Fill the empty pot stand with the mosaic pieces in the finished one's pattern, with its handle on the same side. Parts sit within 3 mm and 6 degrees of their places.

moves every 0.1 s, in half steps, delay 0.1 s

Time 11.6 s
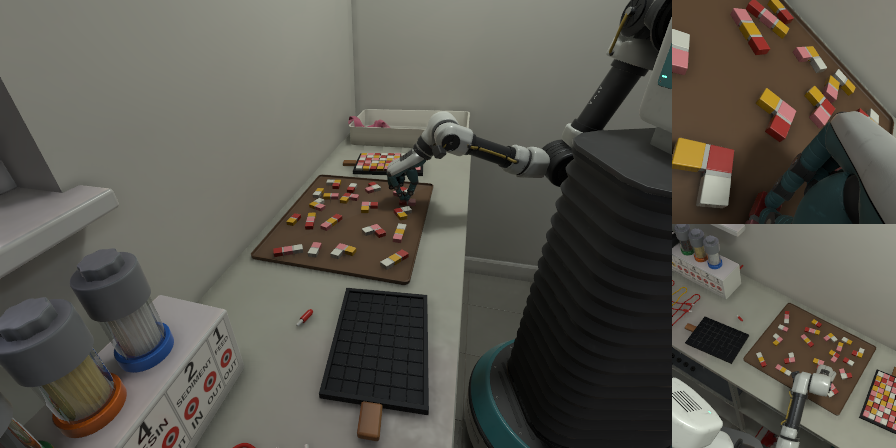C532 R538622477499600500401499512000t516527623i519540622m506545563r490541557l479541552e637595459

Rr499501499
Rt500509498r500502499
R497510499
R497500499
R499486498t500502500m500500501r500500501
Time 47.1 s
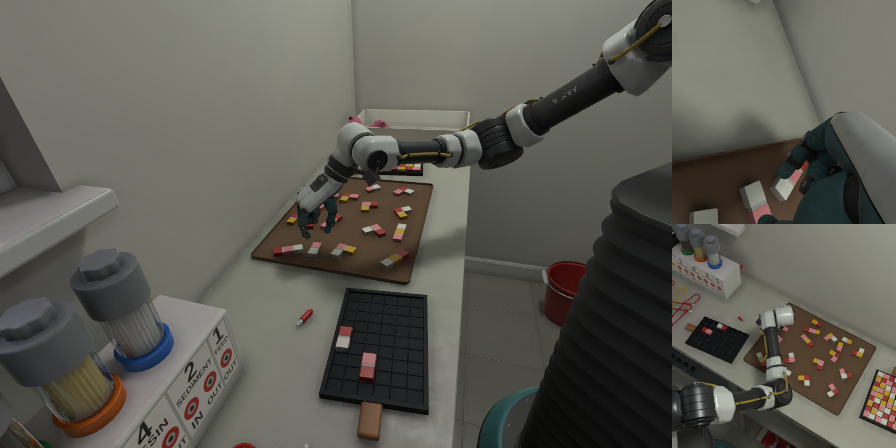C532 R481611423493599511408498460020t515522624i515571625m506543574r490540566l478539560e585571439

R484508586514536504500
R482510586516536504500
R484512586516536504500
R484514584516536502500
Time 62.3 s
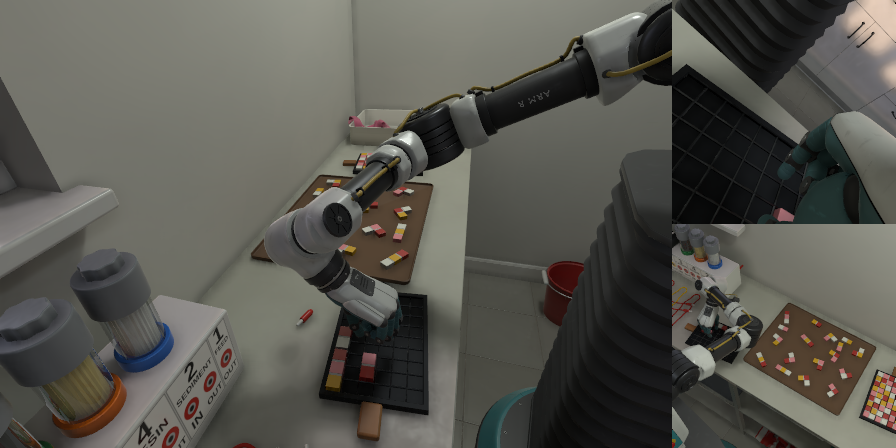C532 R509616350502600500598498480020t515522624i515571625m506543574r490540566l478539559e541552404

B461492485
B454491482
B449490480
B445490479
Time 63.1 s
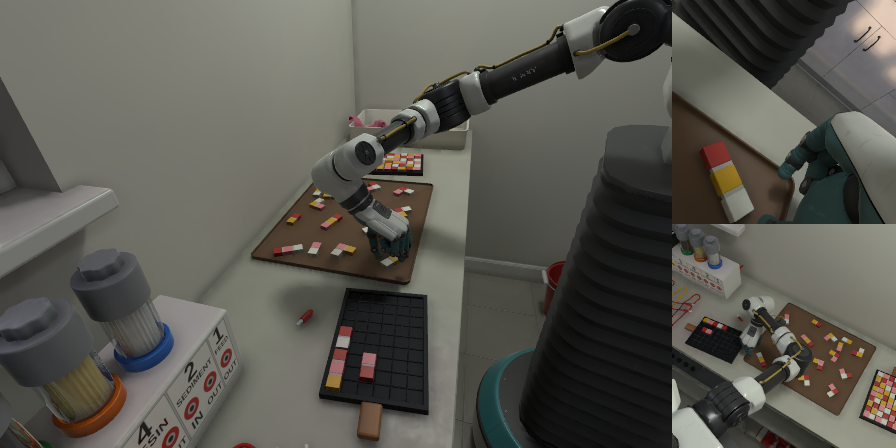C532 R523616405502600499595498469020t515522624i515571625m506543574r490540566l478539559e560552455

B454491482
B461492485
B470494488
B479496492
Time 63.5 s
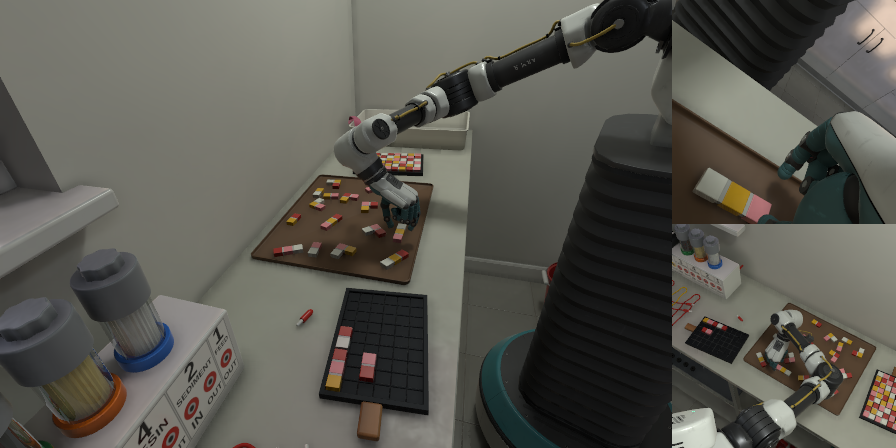C532 R533616433502600499593498464020t515522624i515571625m506543574r490540566l478539559e572552480

B489498496
hold
hold
hold
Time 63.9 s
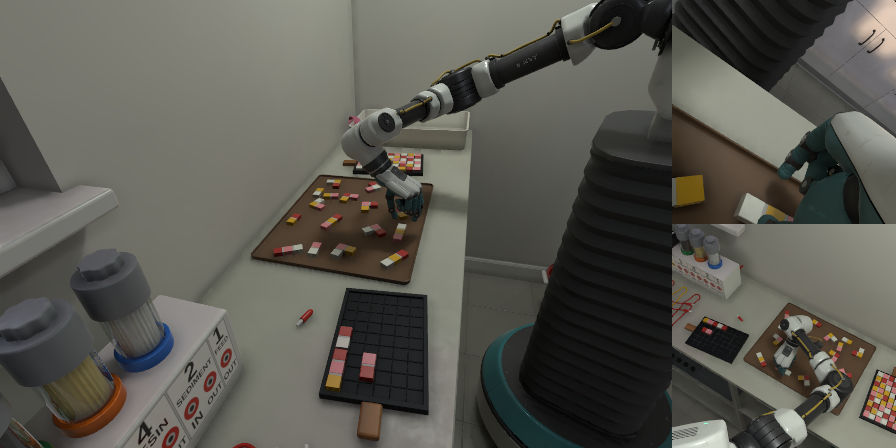C532 R536616441502600499593498463020t515522624i515571625m506543574r490540566l478539559e576553487

hold
hold
hold
hold
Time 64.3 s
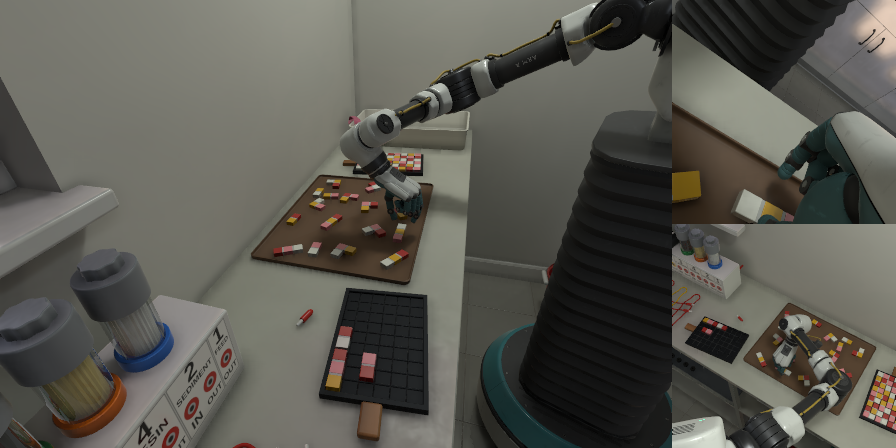C532 R536616440502600499593498463020t515522624i515571625m506543574r490540566l478539559e576552487

hold
hold
R490496484492498503500
R477496469483498507500
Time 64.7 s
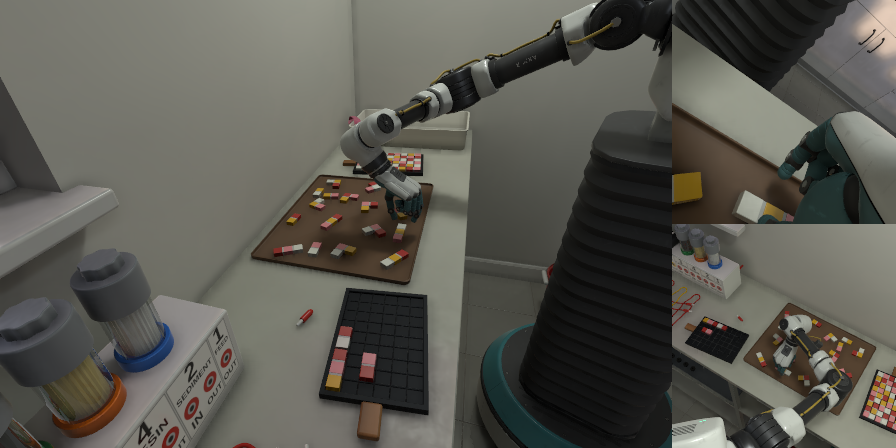C532 R536616440502600499593498463020t515522624i515571625m506543574r490540566l478539559e576552487

R476496466472496511500
R482498478467496513500
R496500498468496511500
R509502513473496509500
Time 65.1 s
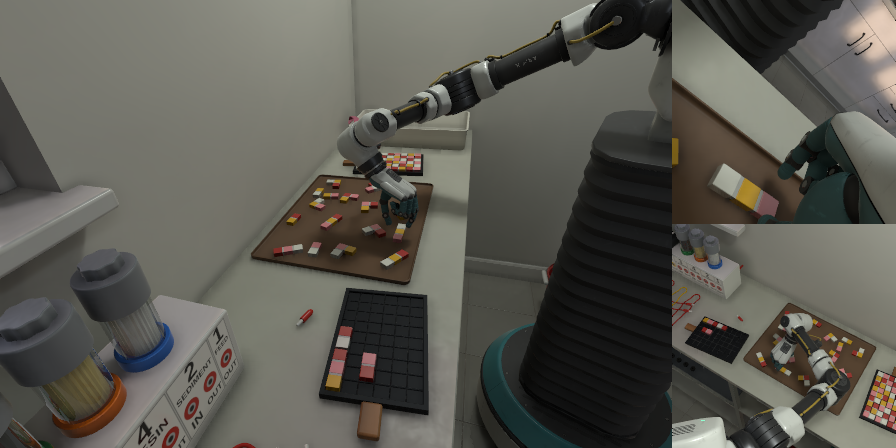C532 R531616434496598483594498465020t515522624i515571625m506543574r490540566l478539559e575552486

R516500517481496507500
R514498513489498504500
R508496506495500502500
hold
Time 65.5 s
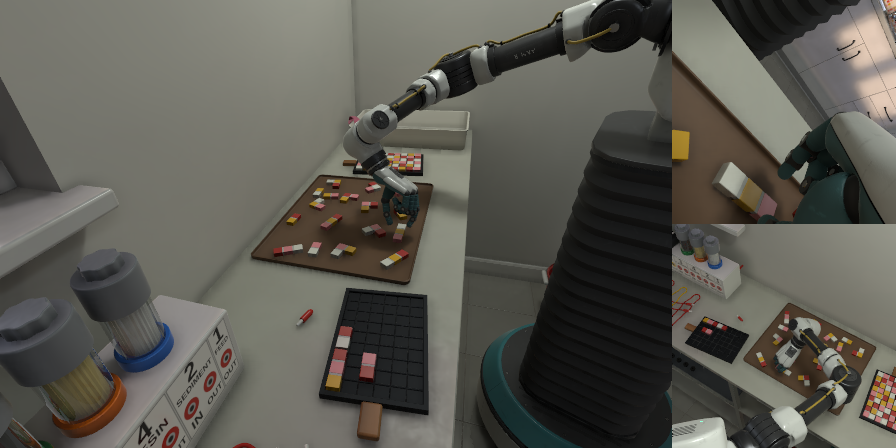C532 R533617436492595469595497468020t515522624i515571625m506543574r490540566l478539559e575542494

hold
hold
R505508503
R506518505502498501500
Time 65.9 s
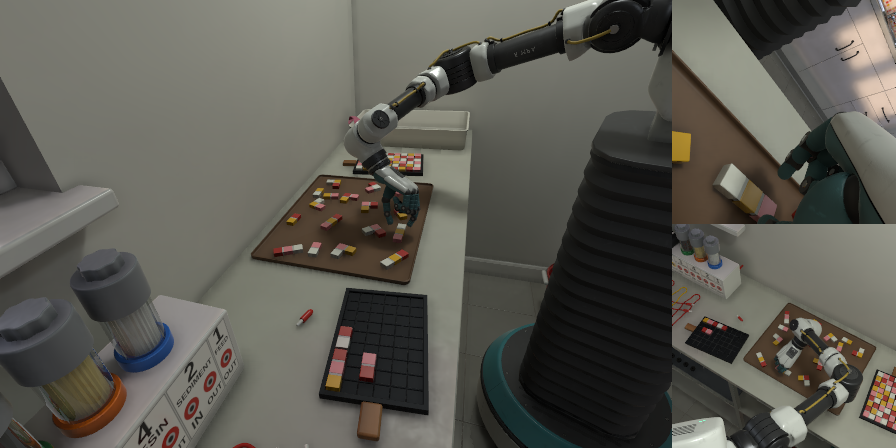C532 R533617436492595468595497467020t515522624i515571625m506543574r490540566l478539559e575541494

R505524504
R502520501
R503516499
R503512499
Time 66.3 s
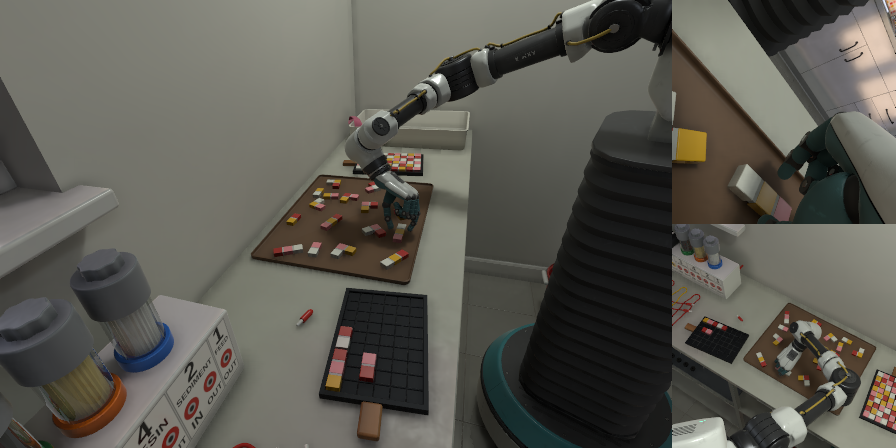C532 R533621437492595469595498468020t515522624i515571625m506543574r490540566l478539559e577546493

R503508499
R503504499
hold
hold
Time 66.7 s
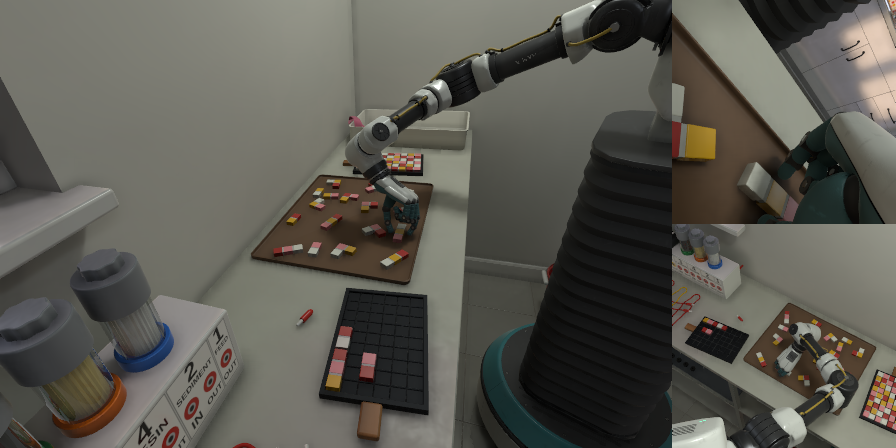C532 R533624437492595469595498468020t515522624i515571625m506543574r490540566l478539559e578549492

Rt500504500i500495500
hold
Rt500504500i500495500
Rt500504500i500494500
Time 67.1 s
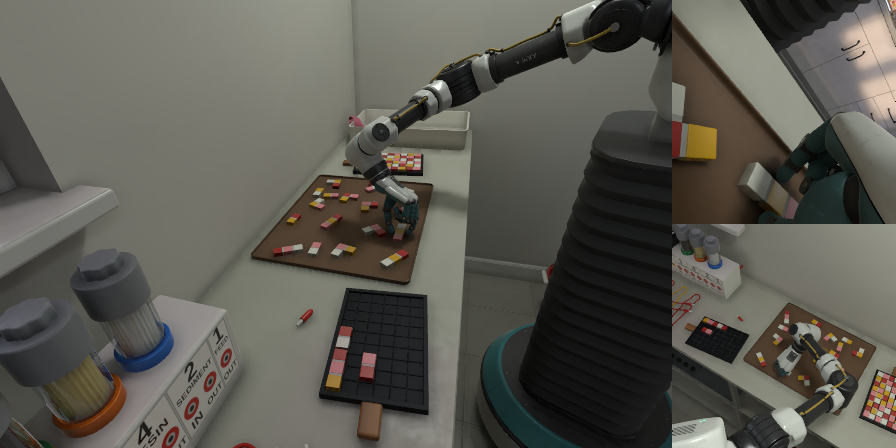C532 R533624437492595469595498468015t515525624i515567626m506543574r490540566l478539559e578549492

Ri500495500
Rt500503500i501494500
Rt500504500i501494500
Rt500501500i500497499
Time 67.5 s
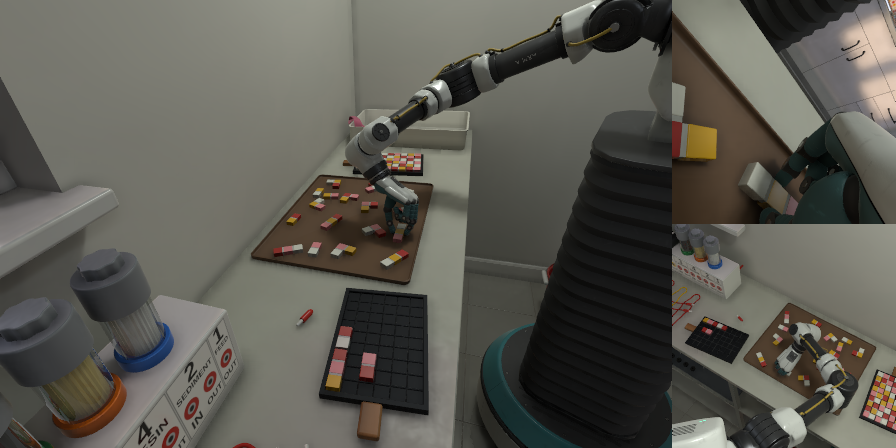C532 R533624437492595469595498468010t515528624i516562626m506543574r490540566l478539559e578549492

Rt501505499i501494498m500500499r500500499l501500499
Rt501510497i501491496m500500497r500500497l501500497
Rt501512497i501490497
R503486499t501513497i501489497m500500497r500500497l501500497
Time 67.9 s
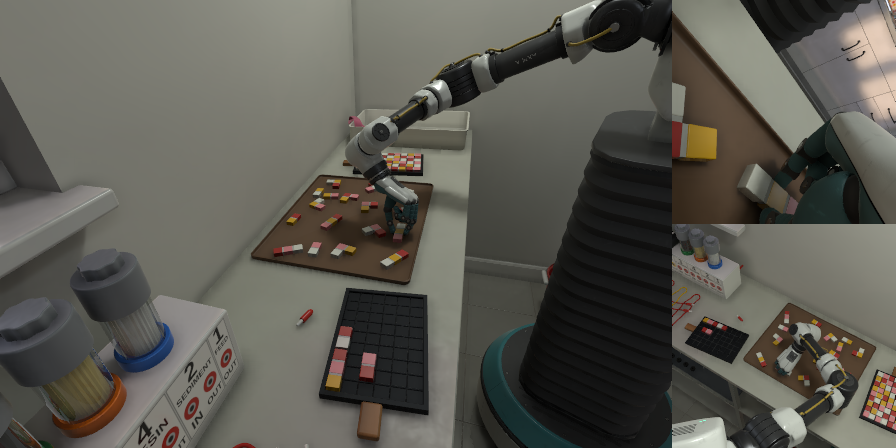C532 R533624437492595469595498468009t515528624i516560625m506544573r490540564l479539557e578549492

R501474498i502489497m500500497r500500497l501500498
R501464494500502500500m500500497r500500497l500500498
R500462487500504500500t501511497m500500497r500500497l500500498
R496464471500512500500
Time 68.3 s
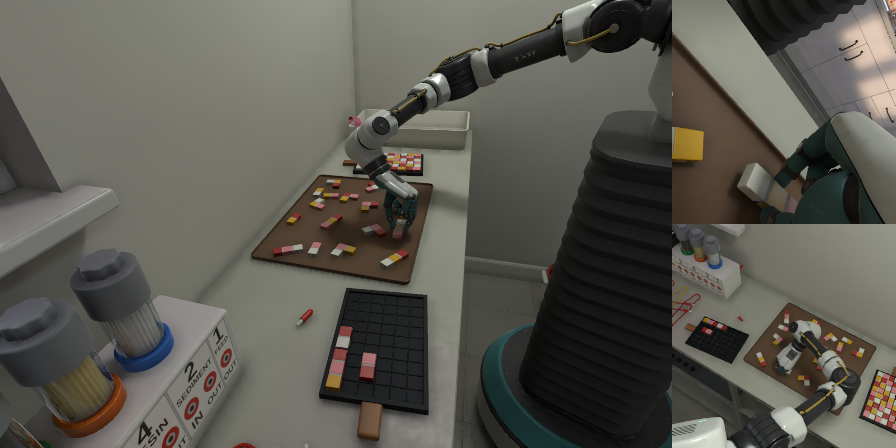C532 R533620436492595469595498467008t515529624i516561626m506544569r491540561l479539555e576545493

R493468454500518500500m500500497r500501497l500501498
R488474441500528500500
R489478435498536499500m500500497
R490482438497540501500m500500497r499501499l500501499
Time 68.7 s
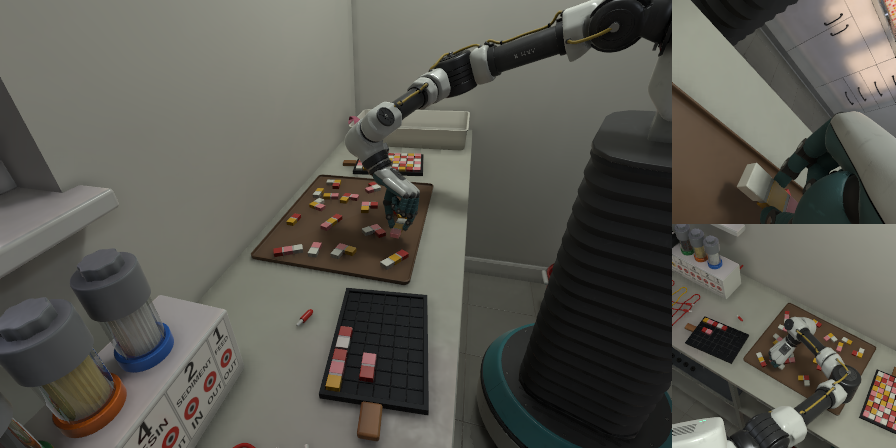C532 R531614427487595471589498454008t515529624i516561626m506544566r491540558l479540552e575543493

R491484445499540502500
R493486450500540500500
R494488453500540500500m500501499r500501499l500501499
R492490456499540502500
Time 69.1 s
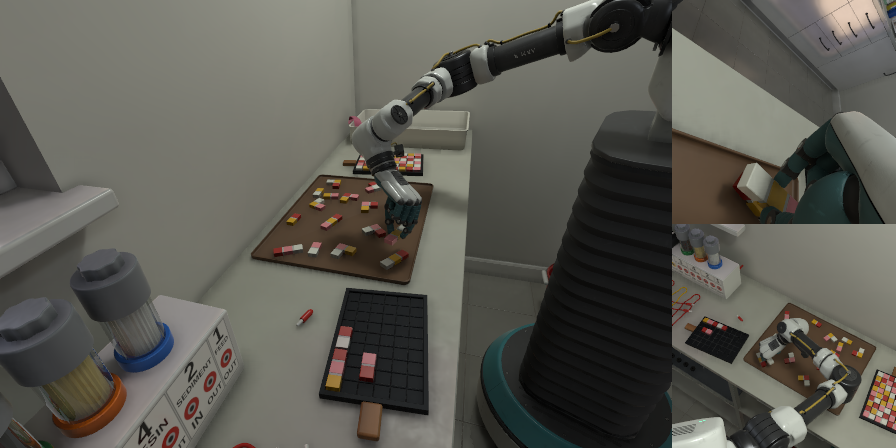C532 R528612417480595475573498431008t515529624i516561626m506544563r490541557l478541552e575543493

R493492459499540502500
R494492462500540500500r500502499
R496494462500540500500
R498496463499540502500
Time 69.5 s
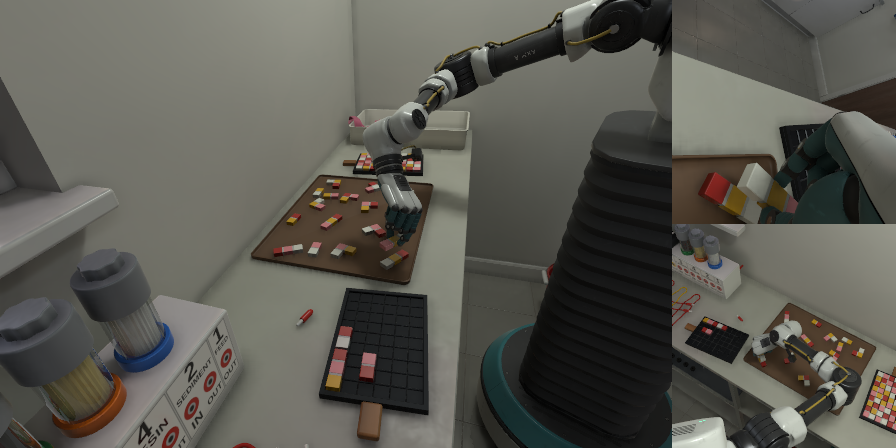C532 R526611409474595482551498414009t515529624i516561626m506545563r490543556l478542551e576544493

R497496465499540502500
R496496467500542500500
R496496467500542500500
R495496469499540502500
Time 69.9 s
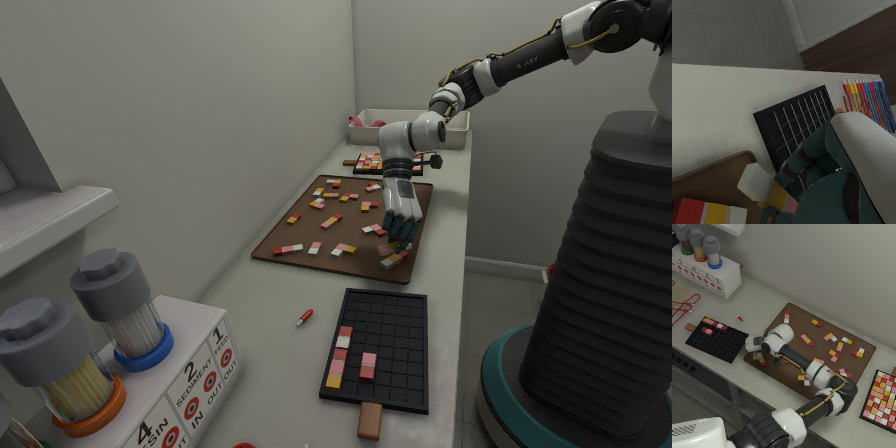C532 R525611403470595490525498403009t515529624i516561626m506545563r490543556l478542551e580552492

R495496469499540502500
R495498469500542500500
R497498470500542500500
R496498471499540502500
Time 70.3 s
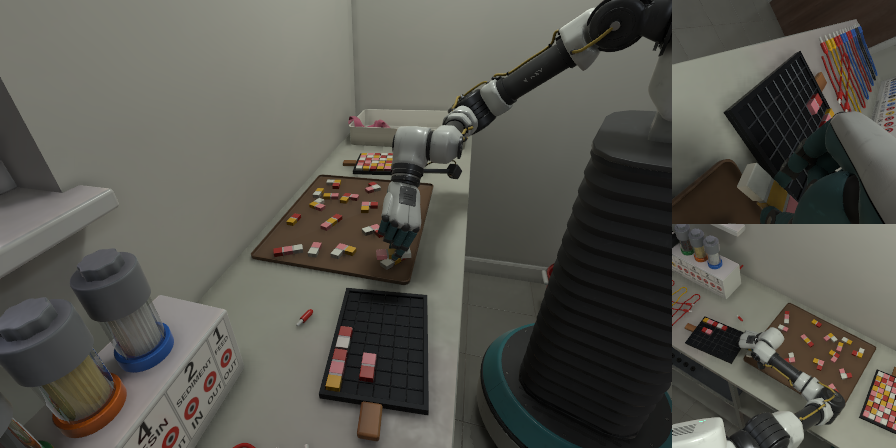C532 R524611397469595499497498400009t515529624i516561626m506545563r490543556l478542551e586567485

R495498473501540503500
R494500475502540501500
R497500474502540501500t502511497
R497500474502540501500
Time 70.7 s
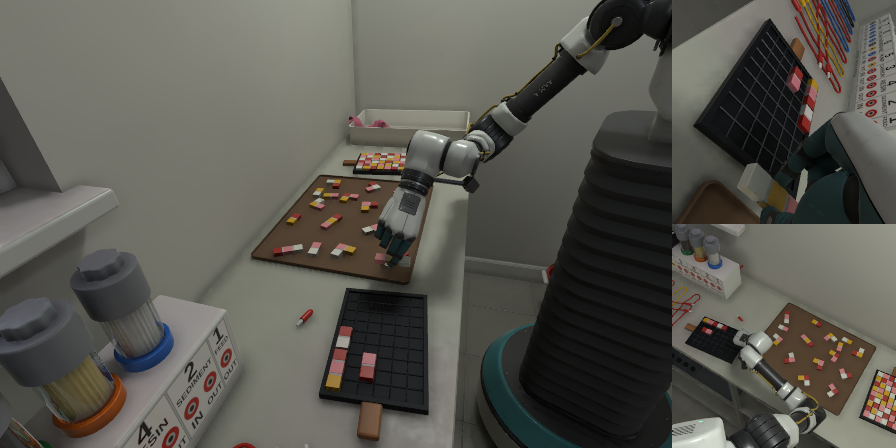C532 R522611392469595508470498405009t515529624i516561626m506545563r490543556l478542551e594580472

R497500474500540500500
R494500475499540502500
R495500478501540503500
R495500478502540501500
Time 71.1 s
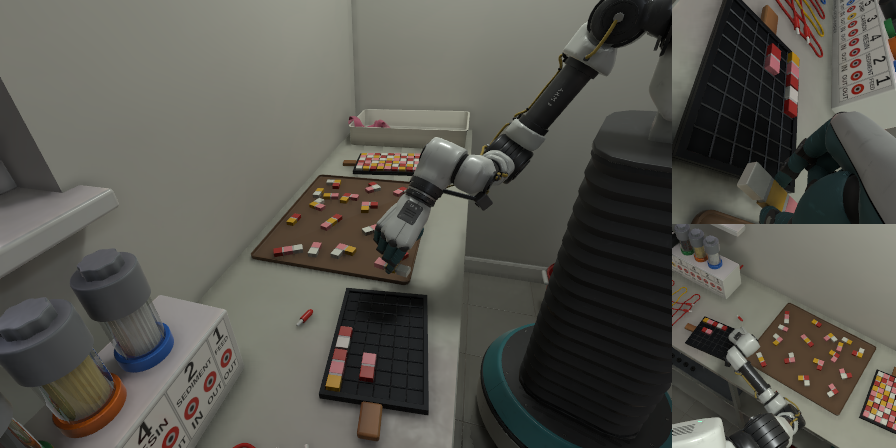C532 R521612387473595515444497417009t516529624i516561626m506545563r490543556l478542551e600588456

R495500478502540501500
R495500478502540501500
R497500479499540502500
R497498479499540502500
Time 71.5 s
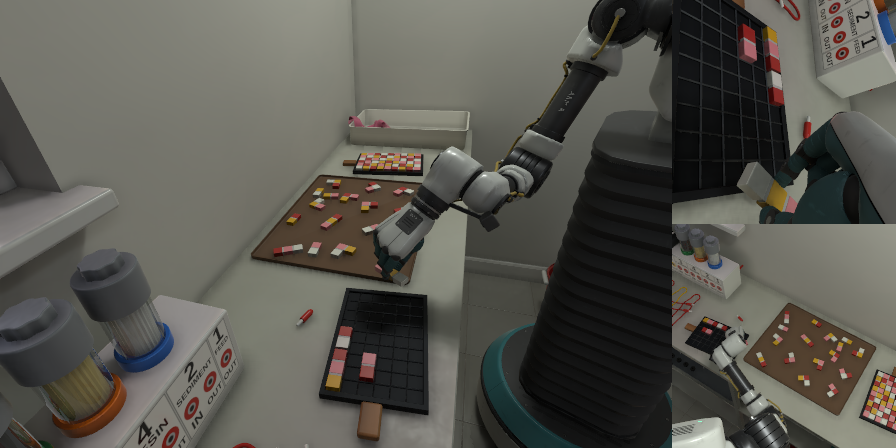C532 R520613383478595523423498436009t516529624i516561626m506545563r490543556l478542551e605590440

R497500479502540501500
R497500479502540501500
R496500480500540500500
R495498482500540500500
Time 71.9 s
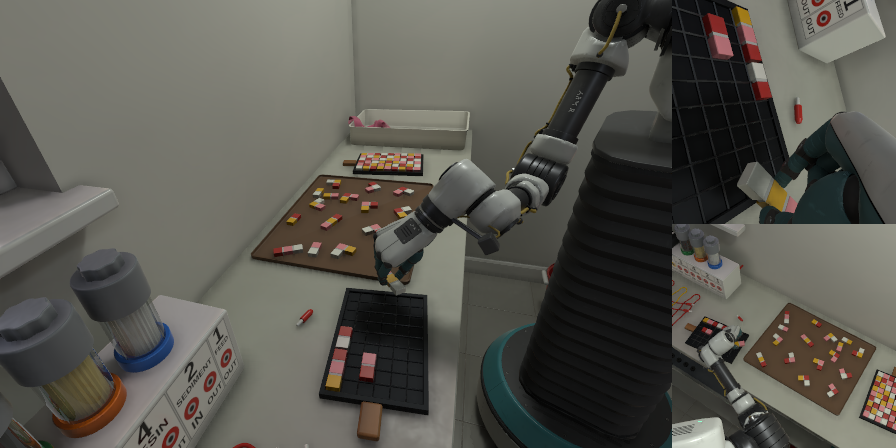C532 R519613379485595528409498459009t516529624i516561626m506545563r490543556l478542551e606589427

R495498482500540500500
R496500480502540501500
R496500480501540503500
R497500483499538502500
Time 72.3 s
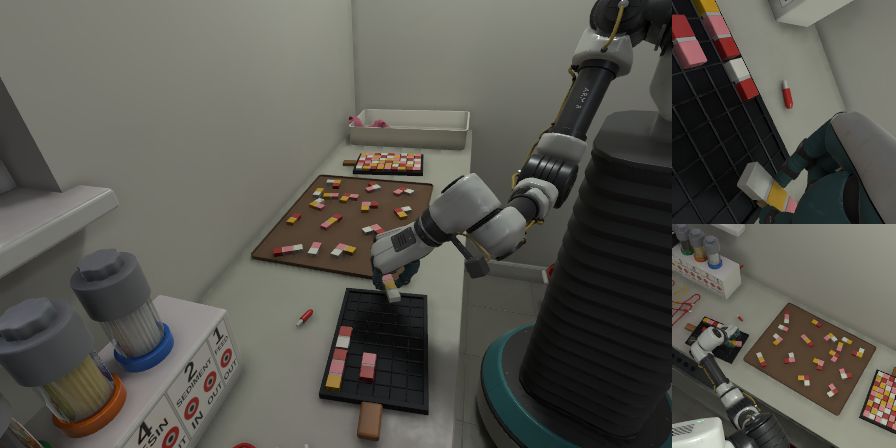C532 R518614376494595532401498487009t516529624i516561626m506545563r490543556l478542551e605584417

R496500485500538500500
R497498488500534500500
R499498488500526500500
R502498492500518500500
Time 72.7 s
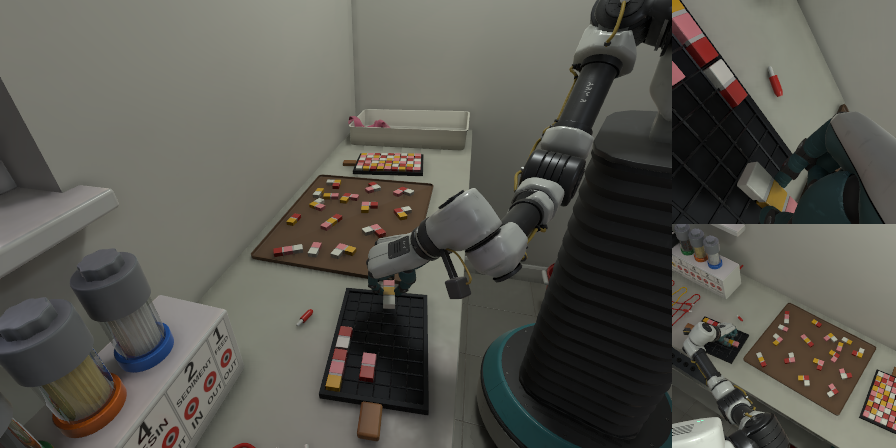C532 R517615372502595532401498513009t516529624i516561626m506545563r490543556l478542551e601577407

R500496496500512500500
R501496498
hold
hold
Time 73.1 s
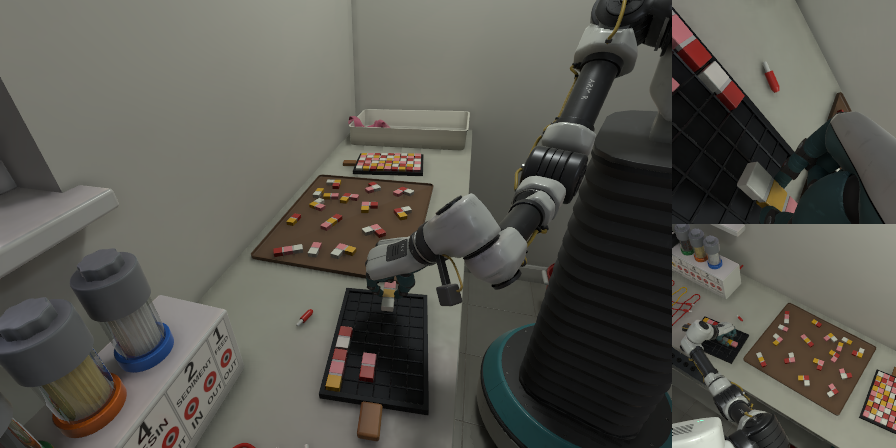C532 R517615371504595532402498519009t516529624i516561626m506545563r490543556l478542551e600575405

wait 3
R504496502
hold
hold
R502496501
hold
R502496501
B503500500
B511502501
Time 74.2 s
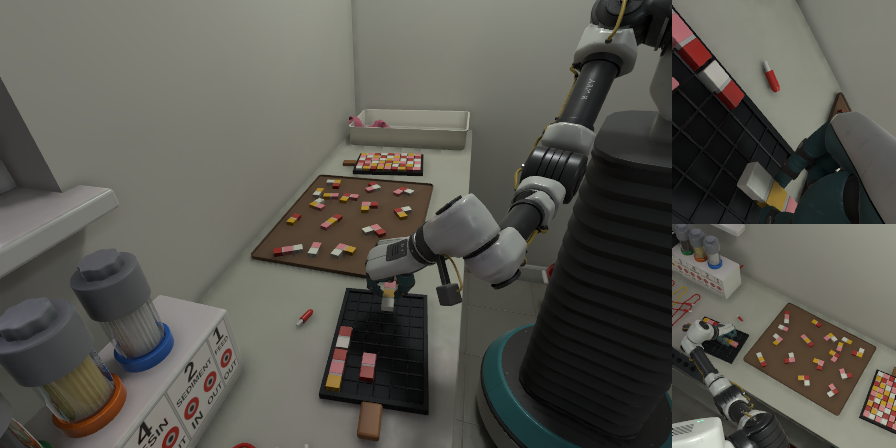C532 R517615372504595532402498518009t516529624i516561626m506545563r490543556l478542551e600575405

B522504502
B530506503
B534506503
B533506503
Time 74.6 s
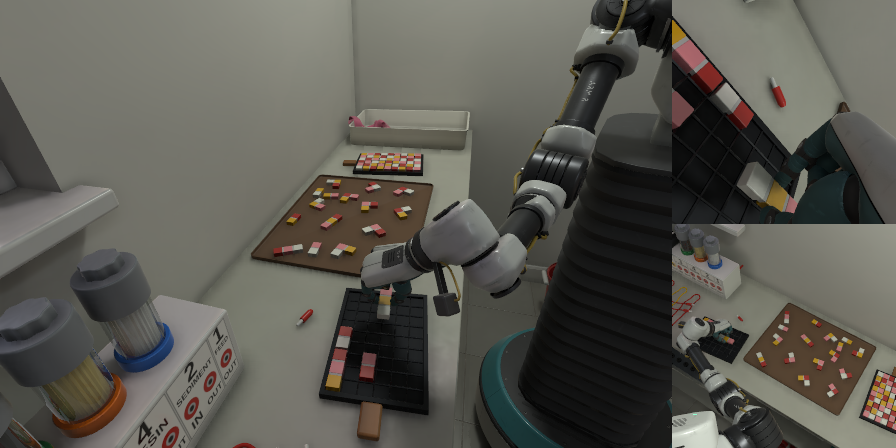C532 R514615364504595532402498518009t516529624i516561626m506545563r490543556l478542551e596575397

B526504502
B515503501
hold
hold
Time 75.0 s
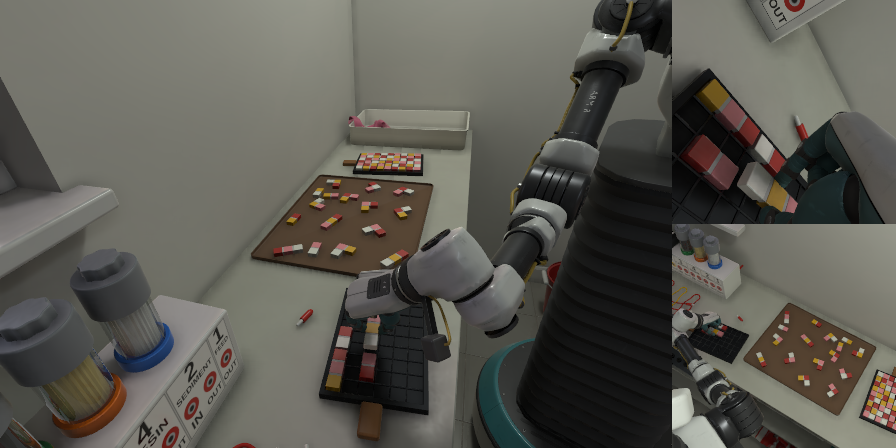C532 R508616351504595532402498517009t516529624i516561626m506545563r490543556l478542551e591575387

hold
hold
hold
hold
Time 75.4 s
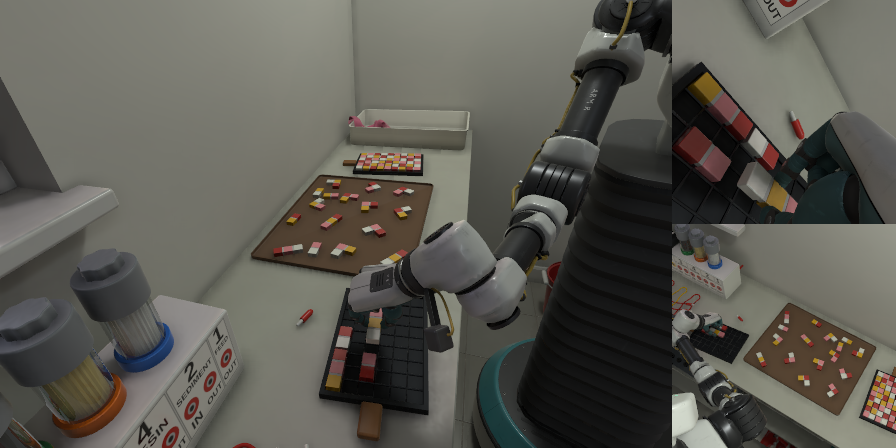C532 R509615353504595532402498517009t516529624i516561626m506545563r490543556l478542551e591575387

hold
hold
hold
hold
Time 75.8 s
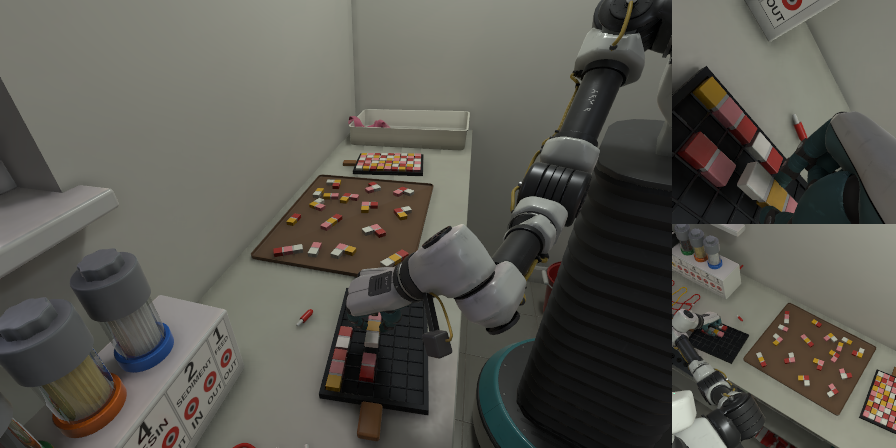C532 R508615352504595532402498517009t516529624i516561626m506545563r490543556l478542551e591575387

hold
R502506496
R501514494501500503500
R501512494
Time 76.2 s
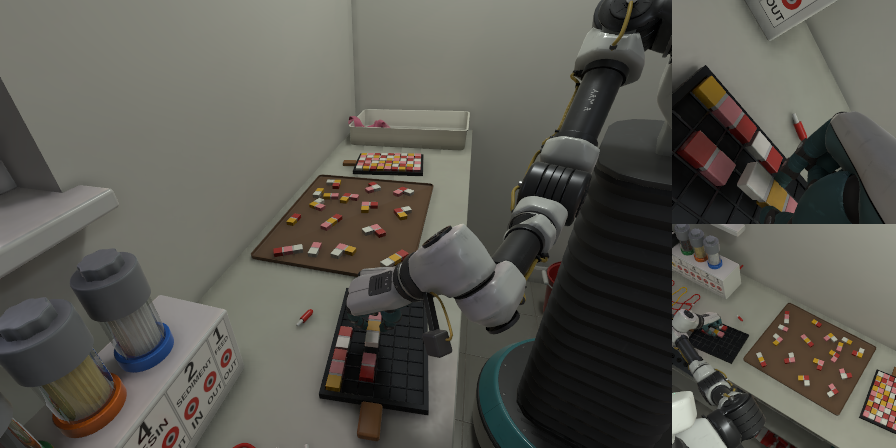C532 R508616352504595532402498517009t516529624i516561626m506545563r490543556l478542551e591575386

hold
hold
hold
R503496508501502498500
R504498515503502499500
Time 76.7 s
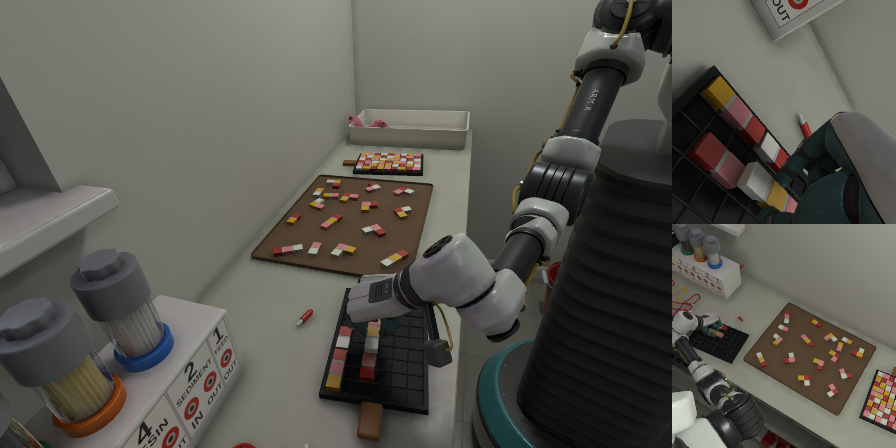C532 R508618351503595532402497517009t516529624i516561626m506545563r490543556l478542551e591575386

R503500517503502499500
R503502513
R502506505
R504512502
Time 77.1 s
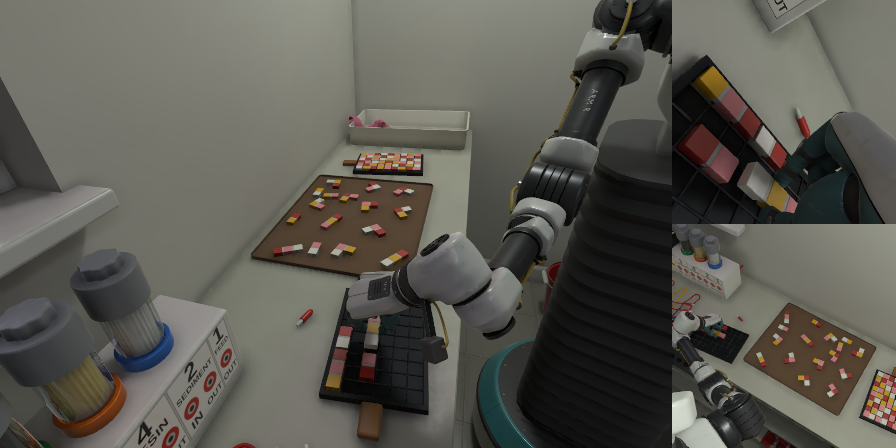C532 R508618354504594533402498519009t516529624i516561626m506545563r490543556l478542551e591575387

R503514499
R503512499
R502508501
R502504501t500509498i501491497
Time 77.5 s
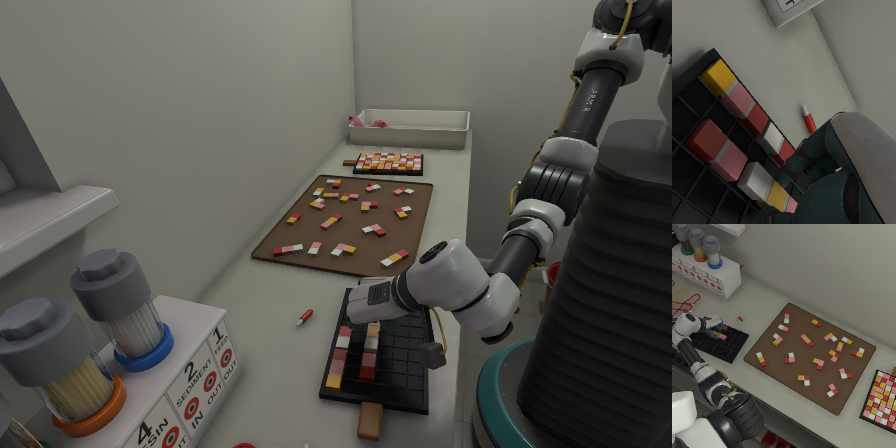C532 R508622354504594534402498519009t516529624i516561626m506545563r490543556l478542551e591575387

Rt500503499i500497499
Rt500499500i500501500
Rt500497500i500503500
R504496500t500495500i500505500
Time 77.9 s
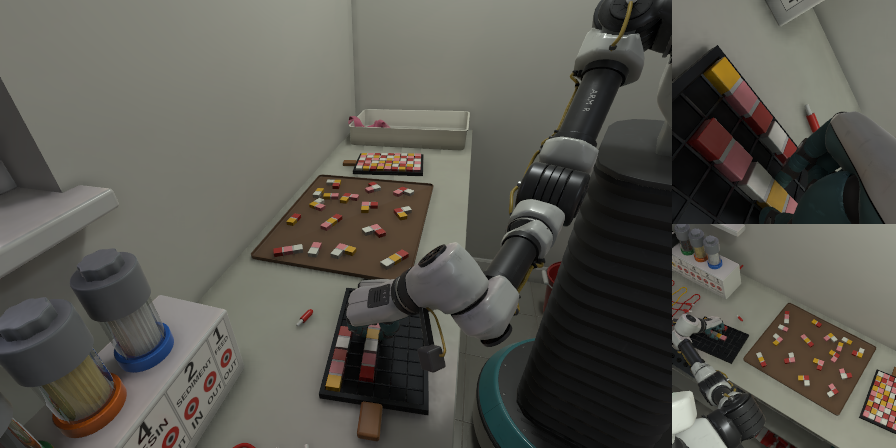C532 R508623354504594533402498519010t516528624i516562626m506545563r490543556l478542551e591576387

Rt500495500i500507500m500499505r500498504l500498504
Rt500499500i500505500m500499504l500499503
R502496501i499502500m500499509r500498507l501498506
R502494501m500500506r500499504l501500503
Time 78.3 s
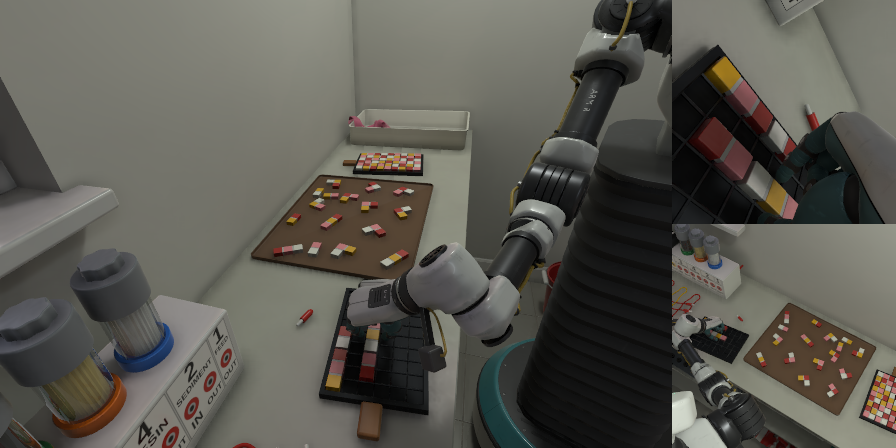C532 R508623354504594533402498519018t516523624i516569626m506544566r490542559l478540553e591576387

R502486501t499501500m500500503r500500504l500500503
R502474501m500500502r500500502l500500502
R500466504500502500500m500500502r500500502
R498464513t500497500i500502500r500500502
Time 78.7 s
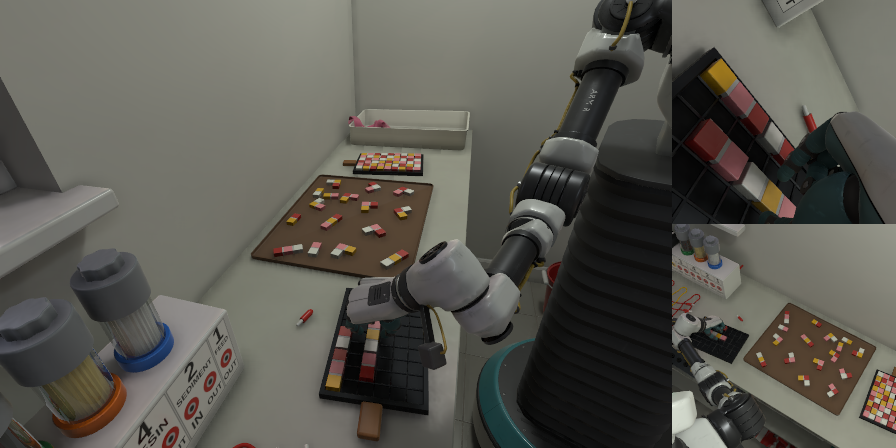C532 R508621354504594533402498519016t515525624i515569626m507543572r490541564l478540557e591576387

R491472531497502501500m500500502l500500501
R483480552496502500500r500499501
R471482577495504502500
R464480594492506503500l501499501
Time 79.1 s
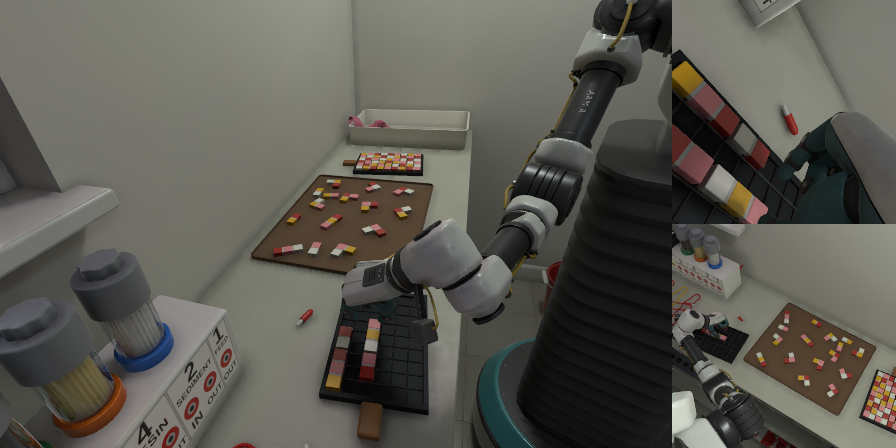C532 R506616360505595532402498520020t515522624i515571626m507543574r490541566l478540559e589577392

R461480606492508503500
R461480606492506503500
R461482606492506503500
R461484606490506502500
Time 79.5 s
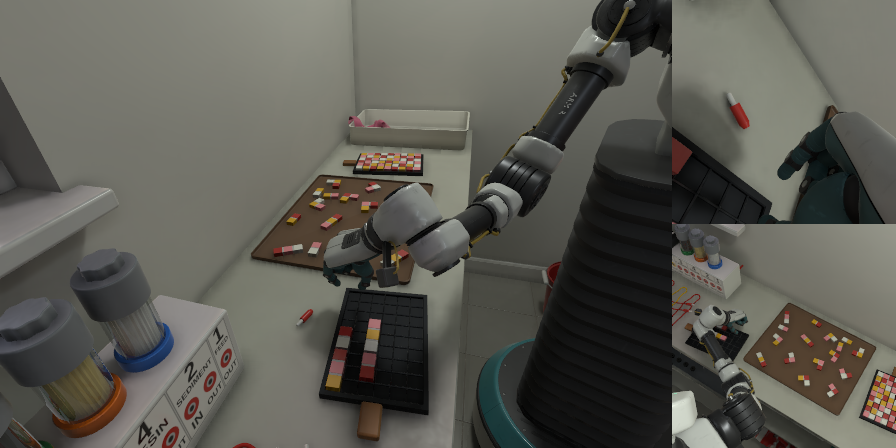C532 R498613380504596526403498524020t515522624i515571626m507543574r490540566l479539560e583581408

R461486606490508502500
R461488606492506503500
R460490607491506504500
R460494607491506504500
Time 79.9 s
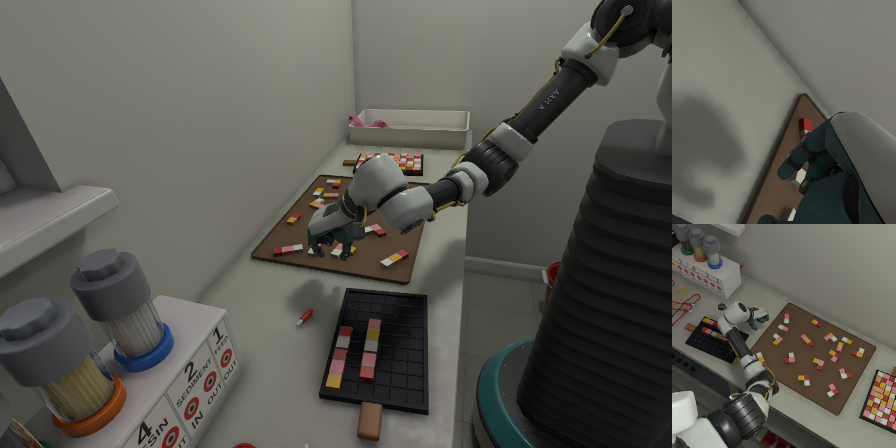C532 R490611400504598520404498529020t515522624i515571626m507543574r490540566l479539560e577579429

R461496606491508504500
R461500606492508503500
R461502606492506503500
R461504606491506504500
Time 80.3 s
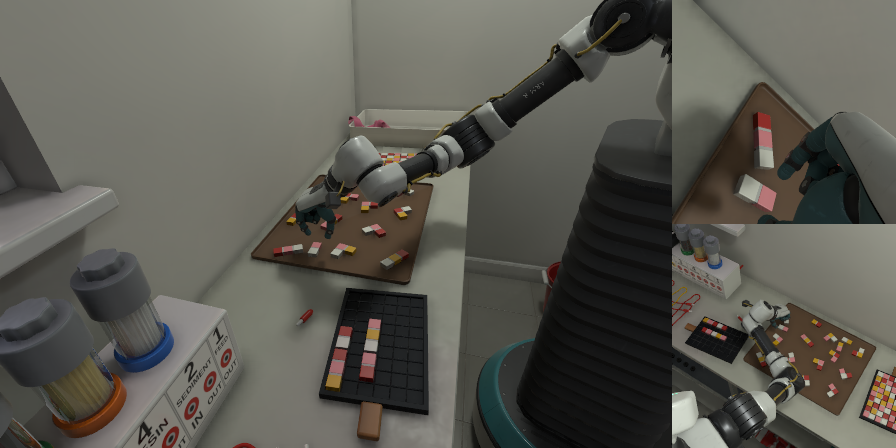C532 R481611422502599514406498533020t515522624i515571626m507543575r490540566l479539560e572571451

R461506606491506504500
R461508606491506504500
R460510603491506504500
R461510601491506504500
